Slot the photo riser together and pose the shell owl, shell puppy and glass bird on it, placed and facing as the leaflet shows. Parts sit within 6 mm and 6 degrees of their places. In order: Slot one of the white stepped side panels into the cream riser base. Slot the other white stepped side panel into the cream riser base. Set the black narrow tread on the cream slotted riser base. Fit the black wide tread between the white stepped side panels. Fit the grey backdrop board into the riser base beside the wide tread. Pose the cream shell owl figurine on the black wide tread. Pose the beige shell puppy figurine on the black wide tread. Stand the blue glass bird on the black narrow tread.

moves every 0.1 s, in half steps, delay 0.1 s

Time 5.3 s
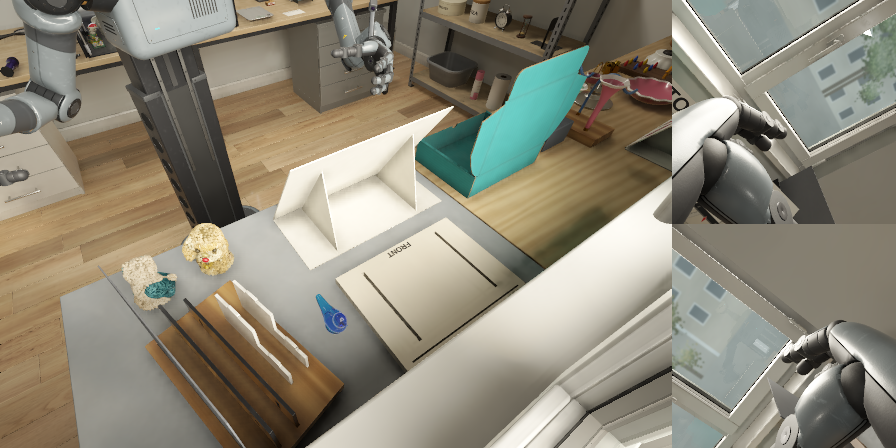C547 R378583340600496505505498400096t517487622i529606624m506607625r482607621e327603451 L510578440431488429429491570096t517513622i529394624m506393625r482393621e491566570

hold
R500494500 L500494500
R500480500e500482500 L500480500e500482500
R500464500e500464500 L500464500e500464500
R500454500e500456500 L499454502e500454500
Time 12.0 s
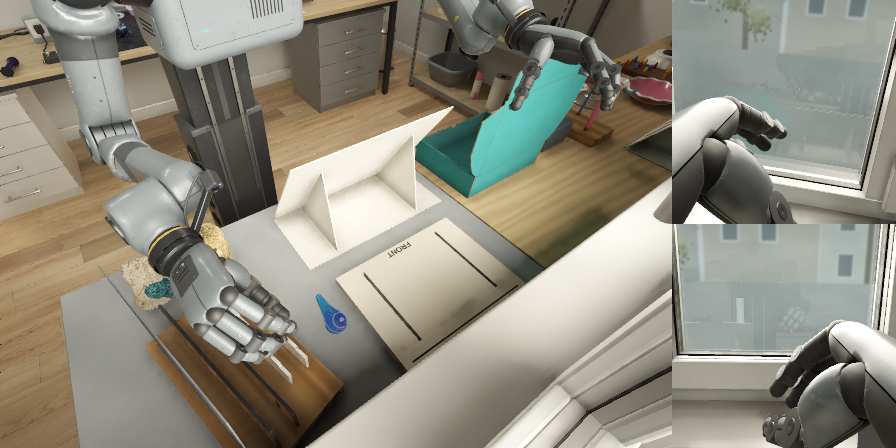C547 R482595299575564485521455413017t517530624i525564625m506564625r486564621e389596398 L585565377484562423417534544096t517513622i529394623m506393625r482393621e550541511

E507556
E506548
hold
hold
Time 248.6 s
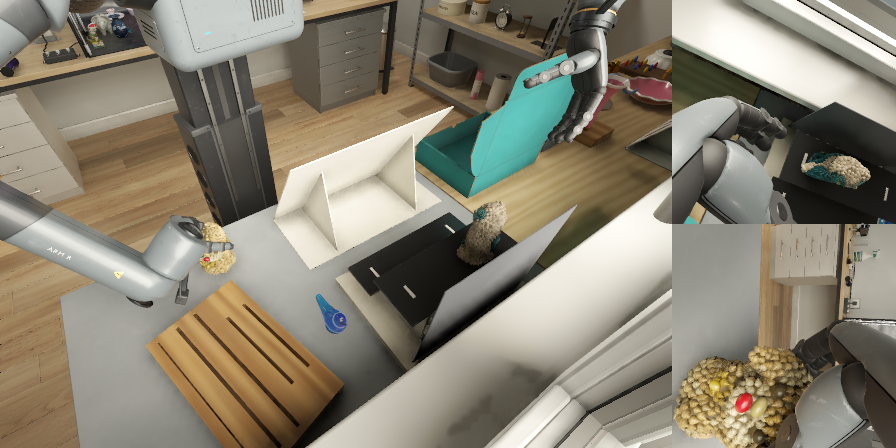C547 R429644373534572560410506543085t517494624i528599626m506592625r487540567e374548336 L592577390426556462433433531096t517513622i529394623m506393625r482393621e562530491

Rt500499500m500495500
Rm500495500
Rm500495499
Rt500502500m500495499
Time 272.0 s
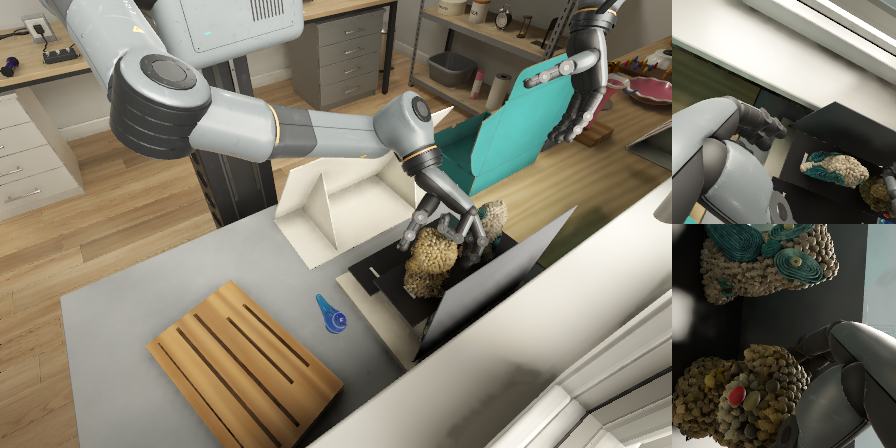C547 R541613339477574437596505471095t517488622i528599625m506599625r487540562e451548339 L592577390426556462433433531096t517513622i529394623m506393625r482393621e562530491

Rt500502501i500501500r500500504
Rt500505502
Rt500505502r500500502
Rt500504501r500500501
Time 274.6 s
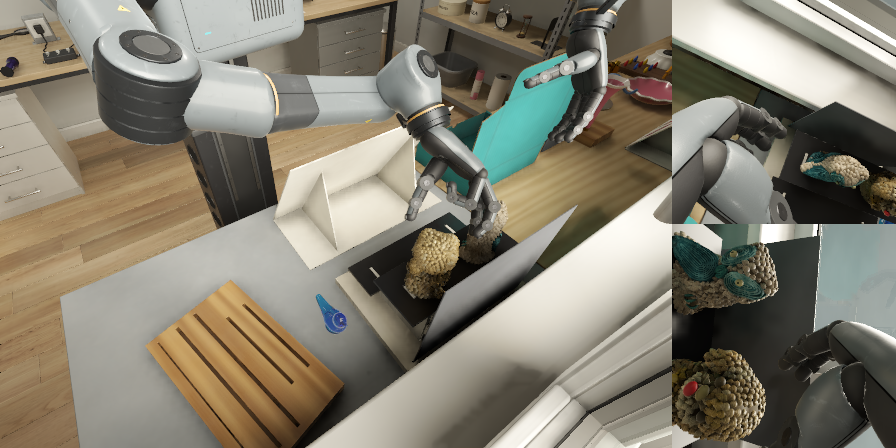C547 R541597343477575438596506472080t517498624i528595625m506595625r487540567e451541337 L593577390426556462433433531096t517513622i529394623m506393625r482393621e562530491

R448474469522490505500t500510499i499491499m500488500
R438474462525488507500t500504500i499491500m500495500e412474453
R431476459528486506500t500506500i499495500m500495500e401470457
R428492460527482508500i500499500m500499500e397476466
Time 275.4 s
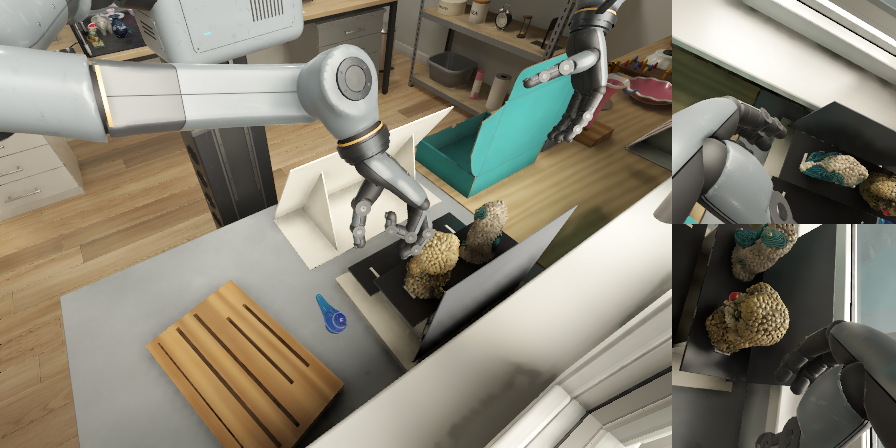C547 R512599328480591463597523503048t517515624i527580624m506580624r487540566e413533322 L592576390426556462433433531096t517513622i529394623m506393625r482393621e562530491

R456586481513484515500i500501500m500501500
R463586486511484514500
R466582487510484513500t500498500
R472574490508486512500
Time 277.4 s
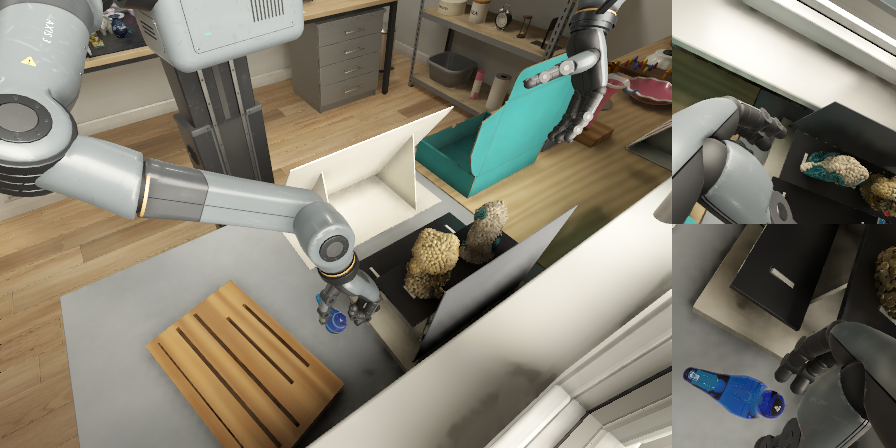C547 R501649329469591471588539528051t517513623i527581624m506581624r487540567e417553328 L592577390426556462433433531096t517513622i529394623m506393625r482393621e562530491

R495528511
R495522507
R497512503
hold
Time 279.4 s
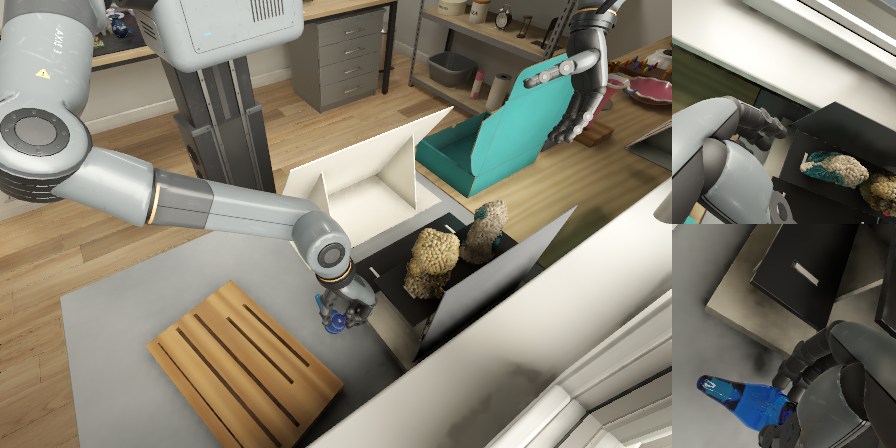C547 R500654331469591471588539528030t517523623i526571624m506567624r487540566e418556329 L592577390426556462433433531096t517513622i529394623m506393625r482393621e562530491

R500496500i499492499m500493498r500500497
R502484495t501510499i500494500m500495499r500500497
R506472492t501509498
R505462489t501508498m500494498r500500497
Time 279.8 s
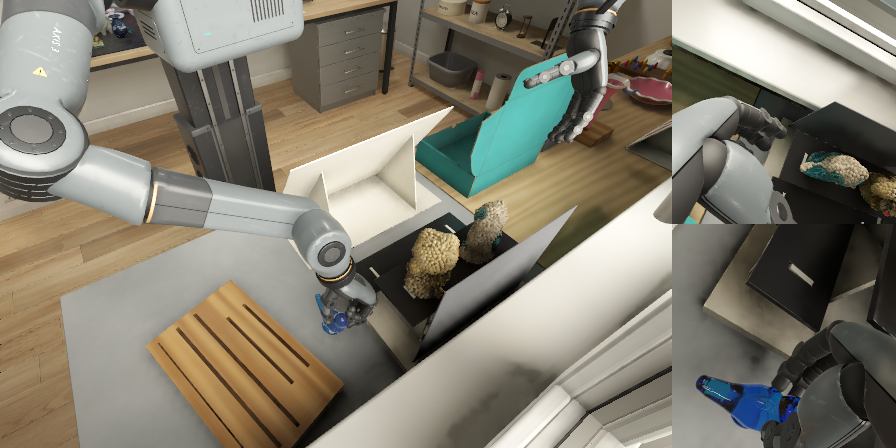C547 R501652330469591471588538528024t517527623i525568624m506566624r487540562e418555329 L592577390426556462433433531096t517513622i529394623m506393625r482393621e562530491

R505462489t500509498i500495499m500492498
R503474493t500506499r500501497
Rt500507499i500496499m500493498
Rt500509498i500496499m500493497r500501498
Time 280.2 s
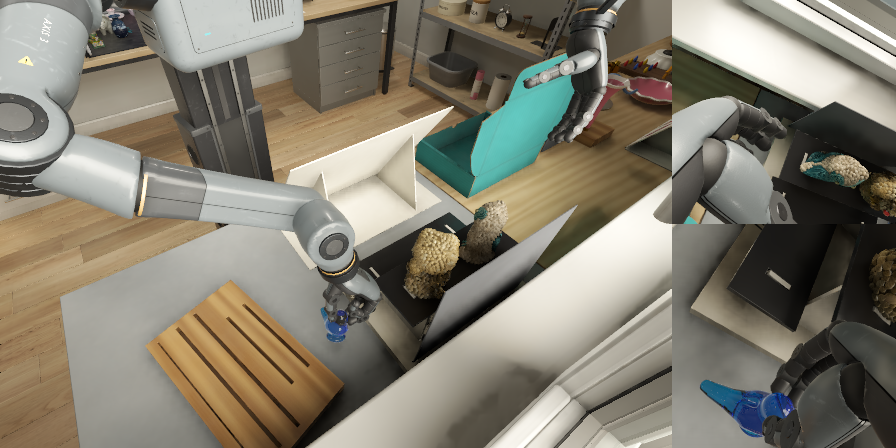C547 R502646328469591471588538528018t518530623i525565624m506564624r487541559e417551327 L592577390426556462433433531096t517513622i529394623m506393625r482393621e562530491

Rt500511497i500496499r500501498
R500498500500498500500t500512497i500494499m500491497r500501499
R492498499505494493500r500501499e487490494
R482498496510490487500
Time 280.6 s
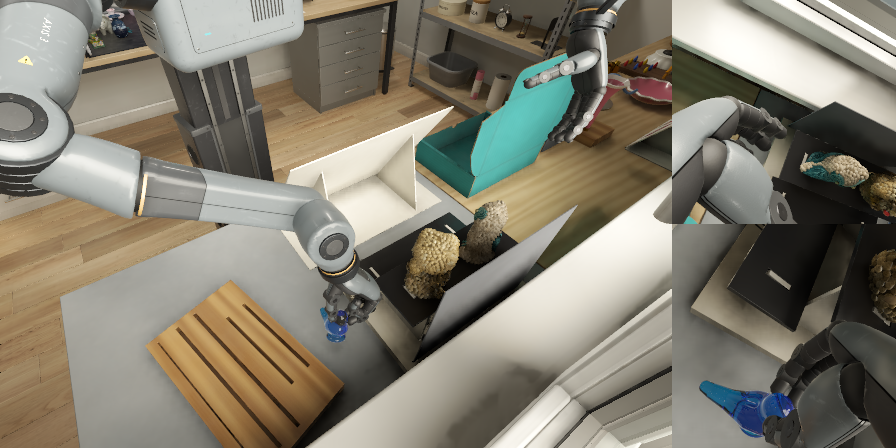C547 R502646328470591471588538530017t517530623i525565624m506564624r487542557e417551327 L592577390426556462433433531096t517513622i529394623m506393625r482393621e562530491

R478498495511490485500m500490496
R478500495511490485500
R478500495512488483500
R478500495512488483500
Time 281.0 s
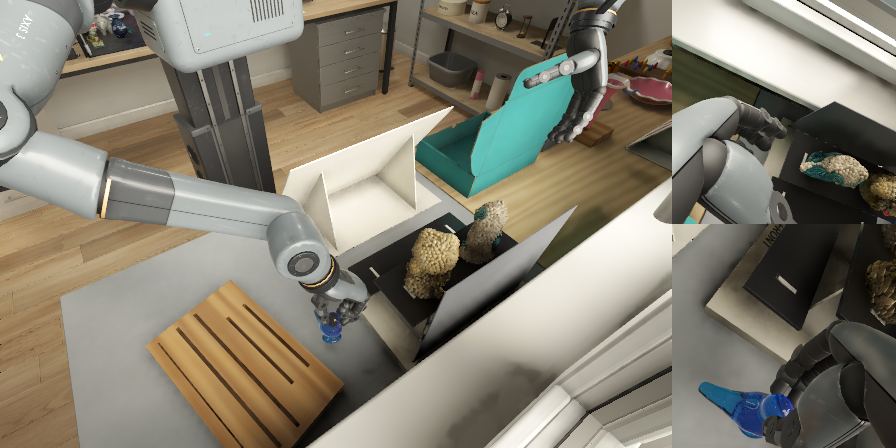C547 R497646327483596477589525539017t517530623i525564624m506563625r486543556e409548326 L592576390426556462433433531096t517513622i529394623m506393625r482393621e562530491

R480500496511488485500
R483500495510488487500
R489502495508492492500
R498506495
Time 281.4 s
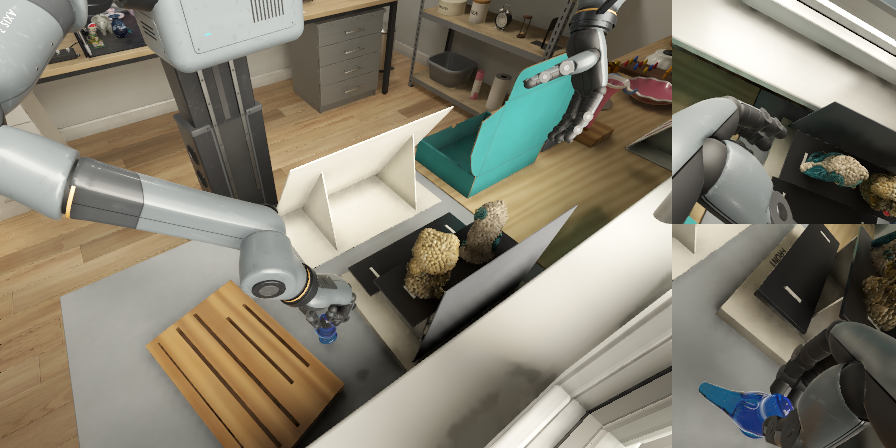C547 R494646326496599484586511549017t517530623i525564624m506563625r486543556e403545325 L592576390426556462433433531096t517513622i529394623m506393625r482393621e562530491

R503506493507500505500
R507504488509502508500
R512502481511502509500e536498498
R512502481515500511500e537500501
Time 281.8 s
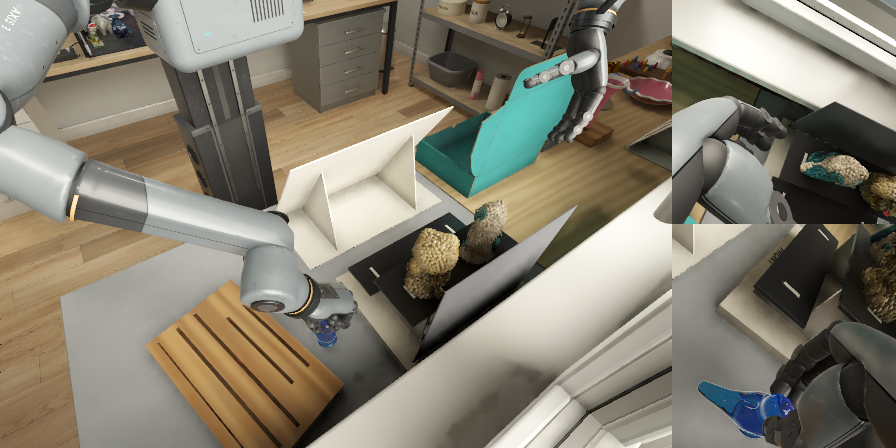C547 R495648325493599489586512549017t517530623i525564624m506563625r486543556e406545325 L592577390426556462433433531096t517513622i529394623m506393625r482393621e562530491

R512504483515500511500e535510504
R511506485514500508500e530516507
R510506487512500507500
R507506490510500507500
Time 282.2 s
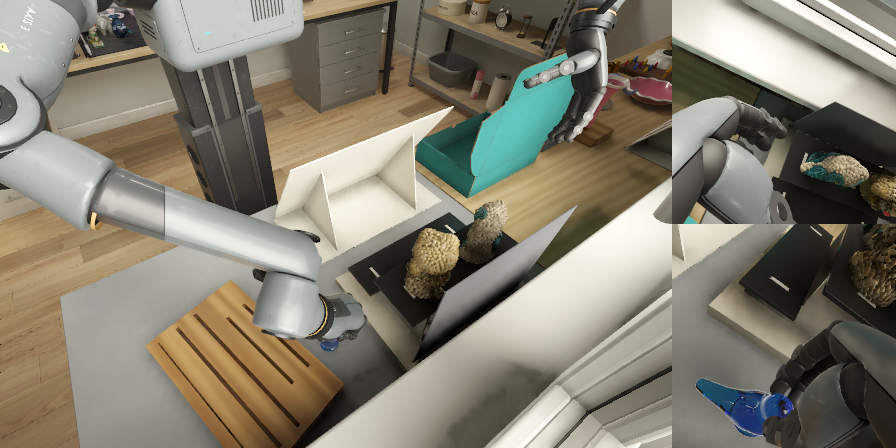C547 R497648321486599500585512551017t517530623i525564624m506563624r486543556e414547326 L592577390426556462433433531096t517513622i529394623m506393625r482393621e562530491

R506506492507500505500
R503506493505500504500
R502504496
hold
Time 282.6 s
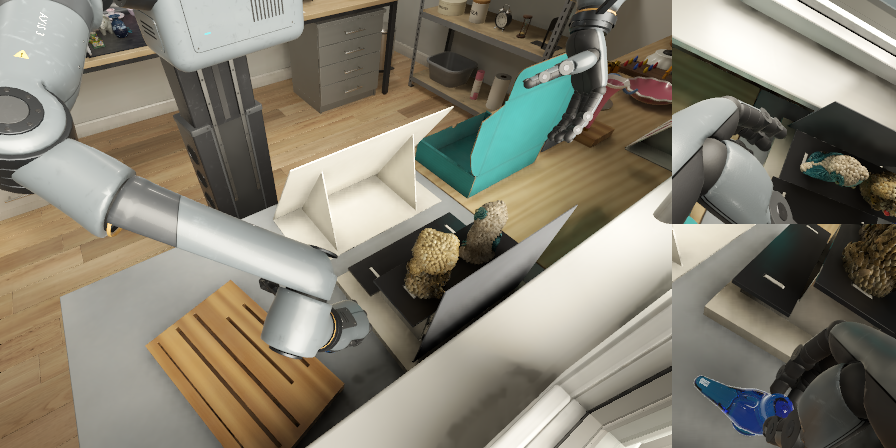C547 R498649320482598505585512551017t517530623i525564624m506563624r486543556e418550327 L592577390426556462433433531096t517513622i529394623m506393625r482393621e562530491

hold
Rt500506498i500498499m500495498
R500500500t499500500i500499500m500499500
Rt500499500i500501500m500501500
Rt500499500i500502500m500502500
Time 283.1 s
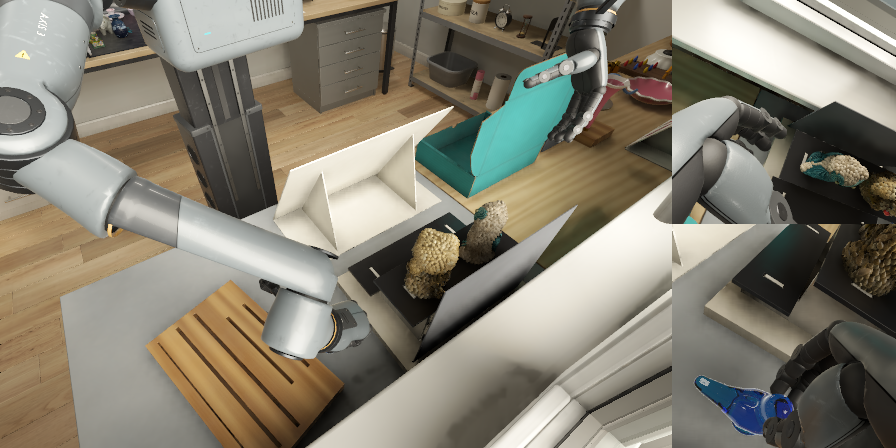C547 R498649320482598505585512551019t516529623i525564624m506563625r486543556e419550327 L592577390426556462433433531096t517513622i529394623m506393625r482393621e562530491

Rt500499500i500503500m500502500
Rt500498500i500503500m500503500
R499498502t501492500i501508500m500511499r500499504
Rt501486500i501513500m500517499r500499505
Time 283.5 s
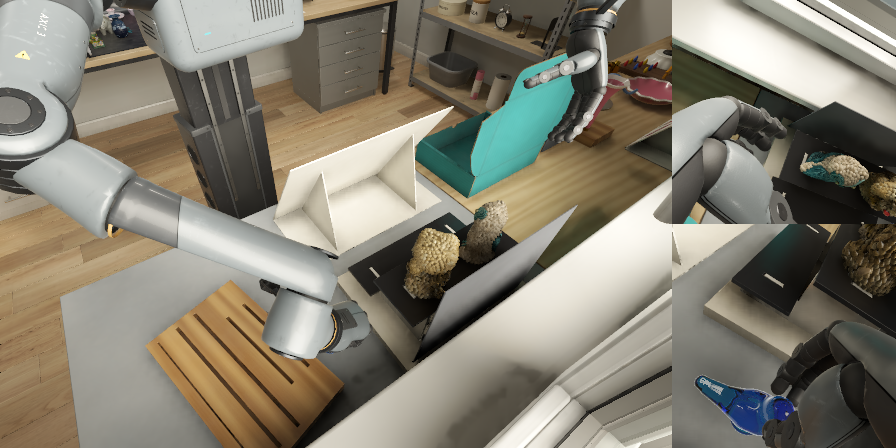C547 R498649320482598505585513551023t516527623i525567624m506566625r486543556e419550327 L592577390426556462433433531096t517513622i529394623m506393625r482393621e562530491

Rt501485501i501514501m500515500r500500506
Rt500490500r500499506
Rt500495500
Rr500499504
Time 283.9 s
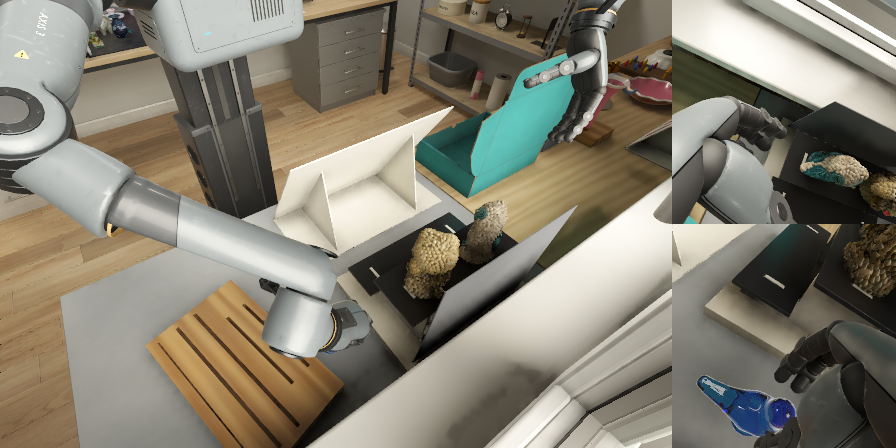C547 R498649320482598505585513551053t517512624i527582625m506583624r487542563e419550327 L592577390426556462433433531096t517513622i529394623m506393625r482393621e562530491

hold
hold
R499500502495502502500
R500500504487502505500
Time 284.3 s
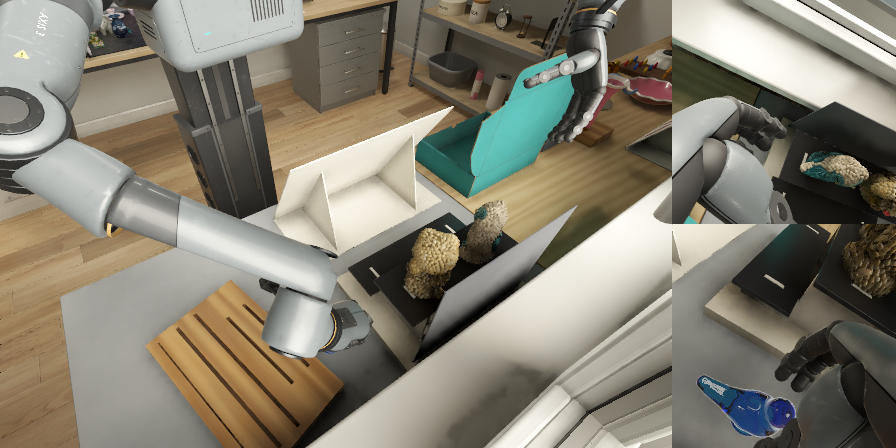C547 R498649320482598505585513551056t517511623i527582625m506583625r487541567e419550327 L592577390426556462433433531096t517513622i529394623m506393625r482393621e562530491

R501502507480502506500
R501506507477504507500
R501510507477504507500
R499512508477502507500e519482497
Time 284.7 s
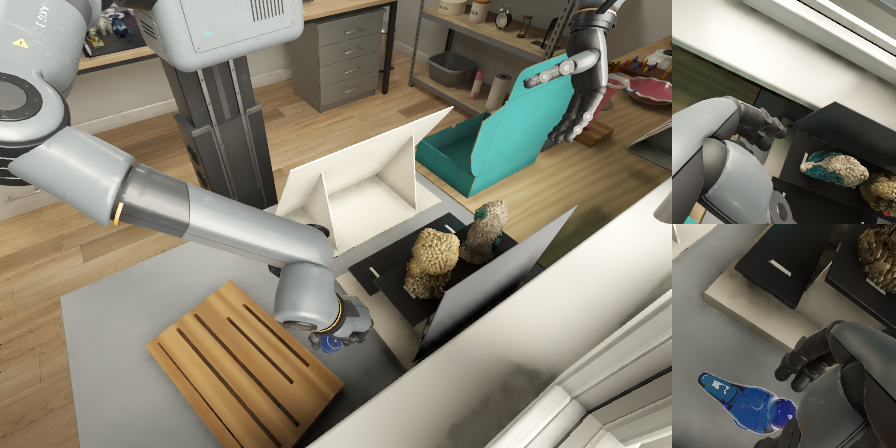C547 R498650321477597491585525546056t517511623i527583625m506583625r487541567e419546326 L592577390426556462433433531096t517513622i529394623m506393625r482393621e562530491

R498514505477502507500
R498514504480504506500
R497516503482504505500
R497514501485502504500
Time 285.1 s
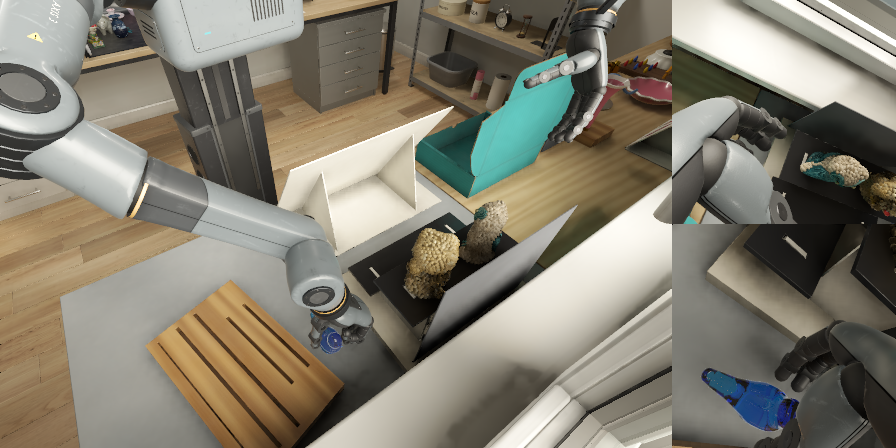C547 R498653321471593476584537539056t517511623i527583625m506583625r487541567e423544326 L592577390426556462433433531096t517513622i529394623m506393625r482393621e562530491

R497512501490500502500
R497512501493500501500
hold
hold
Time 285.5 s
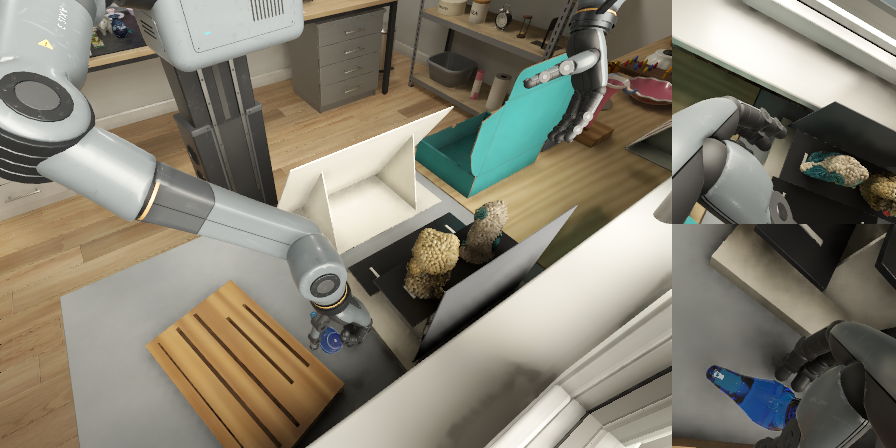C547 R497656321469590470584541535056t517511623i527583625m506583625r487541567e424546326 L592577390426556462433433531096t517513622i529394623m506393625r482393621e562530491

hold
Rt500503500i500498499m500497500
R498500499t500506500i500496499m500495500
R498502499i500495500m500495500
Rt500504500i500495500m500495500
Rt500504500i500495500m500495500
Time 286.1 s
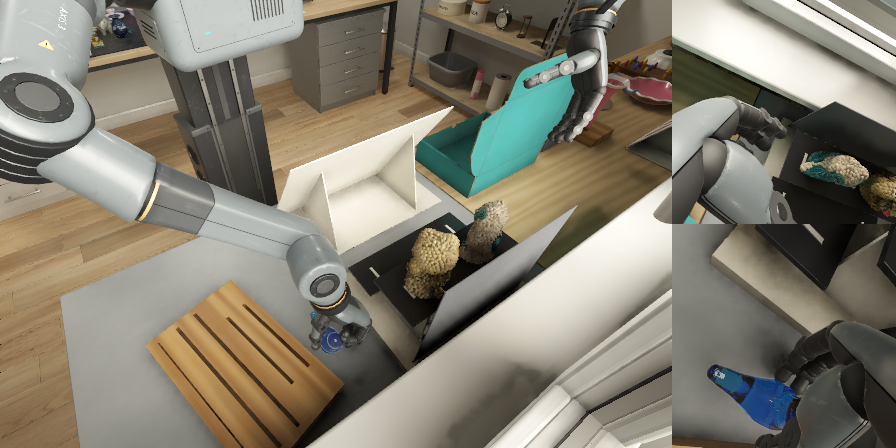C547 R497656321469590470584541536046t517516623i526578625m506579625r487541567e424546326 L592577390426556462433433531096t517513622i529394623m506393625r482393621e562530491

Ri500495500m500495500
Rt500504500i500495500m500495500
Rt500504500i500499500m500495500
Rt500504500i500501500m500495500
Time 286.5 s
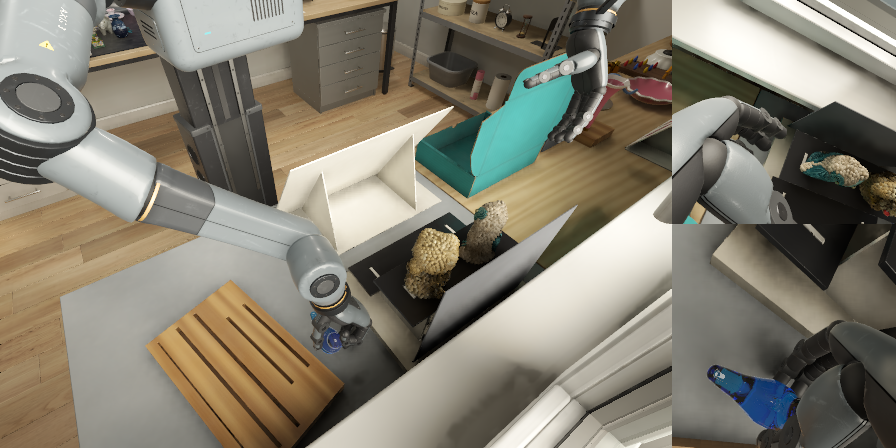C547 R497656321469590470584541536038t517519623i526573625m506573625r487541567e424546326 L592577390426556462433433531096t517513622i529394623m506393625r482393621e562530491

Rt500504500m500495500
Rt500499500i500499500m500499500
Rt500506499i500496500m500497499r500500499
Rt501514497i499492499m500494497r500500497
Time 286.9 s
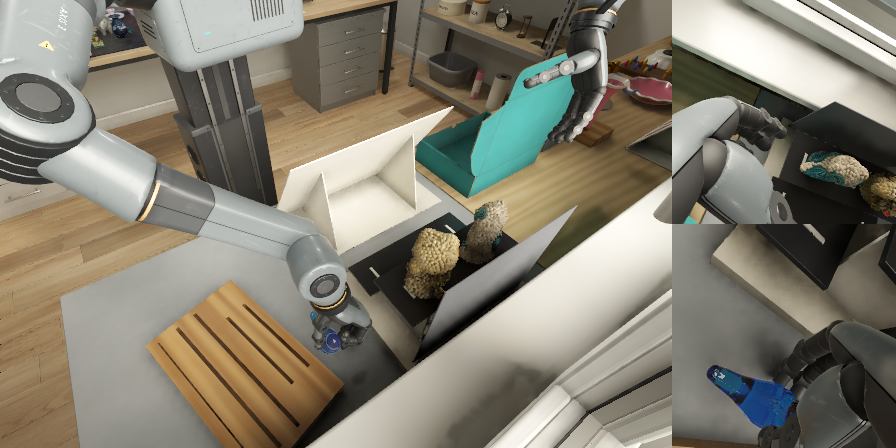C547 R497656321469590470584541536034t517521624i526573625m506570625r487541567e424546326 L592577390426556462433433531096t517513622i529394623m506393625r482393621e562530491

Rt501519495i499491498m500492496
Rt501517496m500492497r500500497
Rt502518496i499491498m500490497r500500497
Rr500500497
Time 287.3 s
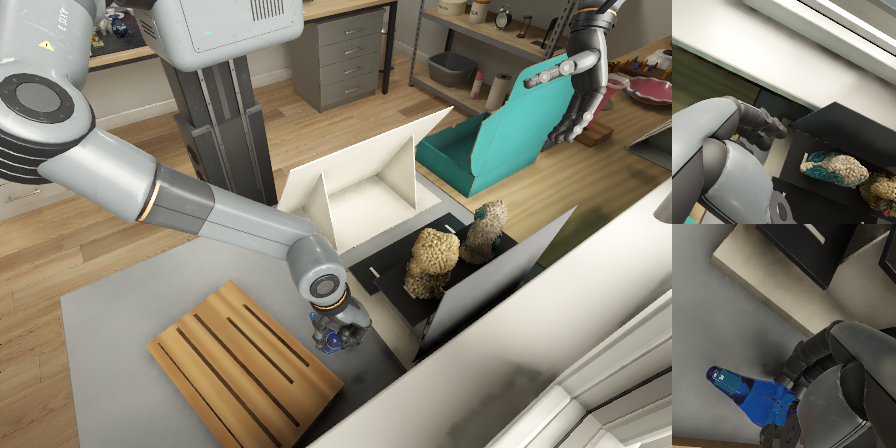C547 R497656321469590470584541536030t516523623i526571624m506569624r487541563e424546326 L592577390426556462433433531096t517513622i529394623m506393625r482393621e562530491

Rr500500497
Rr500500497
hold
R500498500r500501497
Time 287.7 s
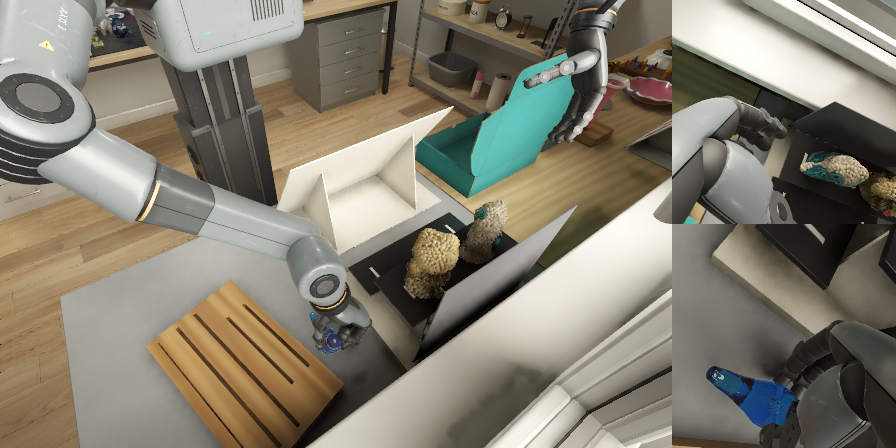C547 R497656321469590470584541536030t517523623i526570624m506569624r487541560e424546326 L592577390426556462433433531096t517513622i529394623m506393625r482393621e562530491

R500488500
R500476500
R500464500r500501499
R500460500
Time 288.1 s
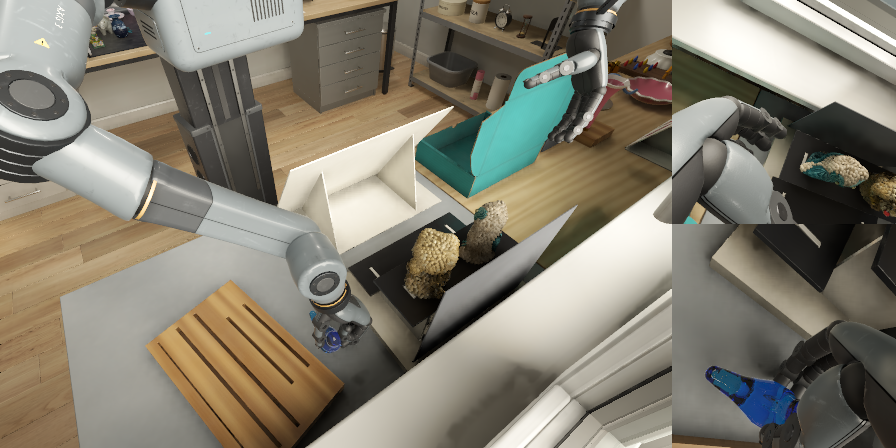C547 R497654321469590470584541536030t517524623i526571624m506569624r487542557e423545326 L592577390426556462433433531096t517513622i529394623m506393625r482393621e562530491

R500474500
hold
hold
R502498501
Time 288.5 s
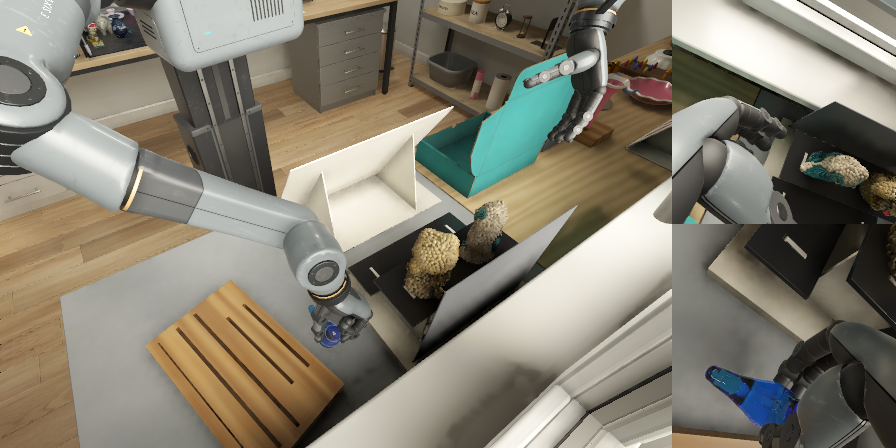C547 R497648321469590470584541536030t517524623i526571624m506569624r486542557e421542325 L592577390426556462433433531096t517513622i529394623m506393625r482393621e562530491

hold
hold
R500478500
R499458502e495468491
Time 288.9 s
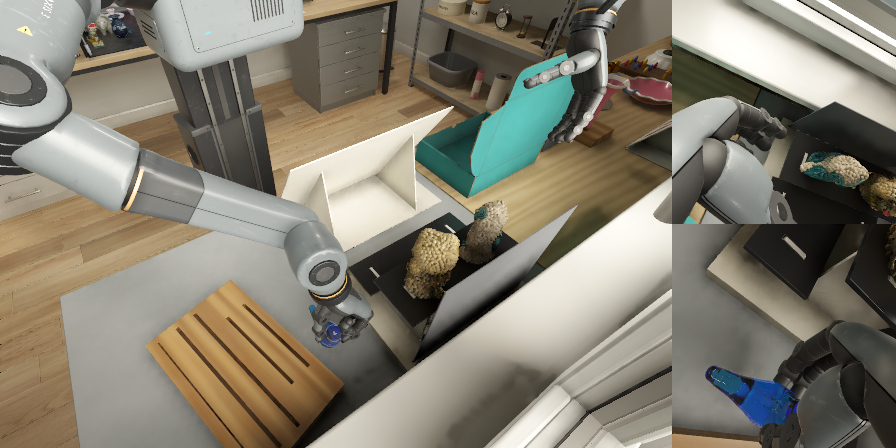C547 R497648321469590470584541536030t517524623i526571624m506569624r486542557e421541325 L592577390426556462433433531096t517513622i529394623m506393625r482393621e562530491

R501444512500492500500
R502440525502484501500
R506442536503474499500
R508448543503468497500
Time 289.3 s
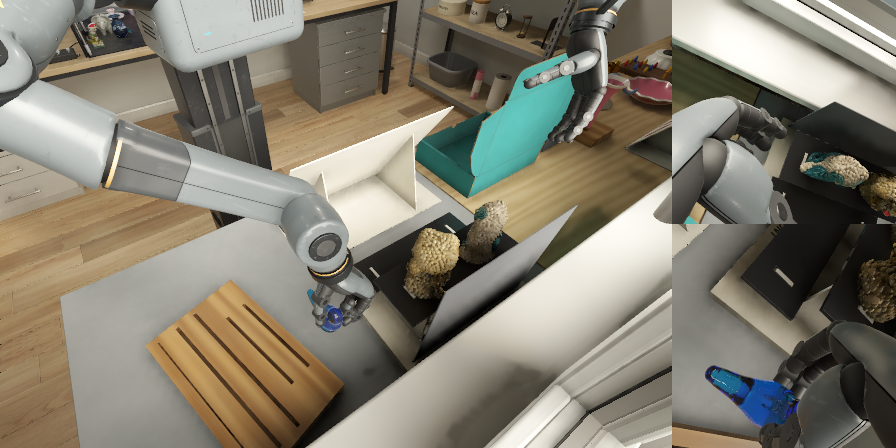C547 R498636324472590468581540543030t517524623i526571624m506569624r486542557e419534323 L592577390426556462433433531096t517513622i529394623m506393625r482393621e562530491

R508454547503466497500
R508460547503466499500
R510462548503466499500
R512466547503464497500
